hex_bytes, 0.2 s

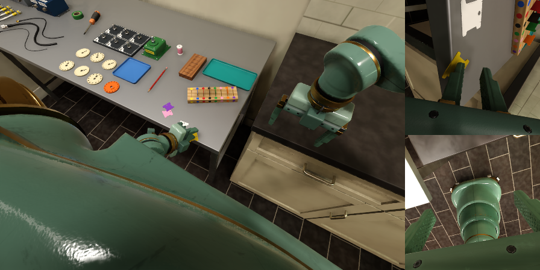R 237 387 222, 0 100 0, 85 0 -53, 110. L -36 580 319, 55 59 58, 41 -80 43, 23. Camera 606, 0 88 47, 100 0 0

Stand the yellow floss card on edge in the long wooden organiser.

8008018008008008000007FC8247B0800800800C7C
